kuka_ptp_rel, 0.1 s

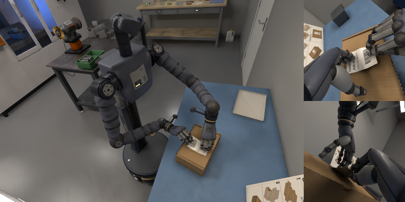R joints 14 18 -68 98 99 74 -84, 505 -43 935, 88 -10 -47, 47 -5 88, 0, tips 15 41 124, 21 51 125, 4 52 125, -13 48 121, -28 49 109. L joints 50 14 -52 77 60 -74 -22, 564 2 927, -9 8 -99, -39 92 11, 87, tips 15 4 124, 21 -98 126, 4 -98 125, -13 -98 122, -27 -95 107. Torso joints 780. Base. Camera 748 -549 1783, -52 52 -67, 77 62 -12

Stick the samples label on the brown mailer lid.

R: PTP_REL {A1 0.06, A2 0.04, A3 0.06, A4 -0.15, A5 0.06, A6 -0.09, A7 0.17}
L: PTP_REL {A1 -0.32, A2 0.08, A3 -0.12, A4 0.40, A5 -0.22, A6 0.11, A7 0.27}
L: GRIP(86.7)
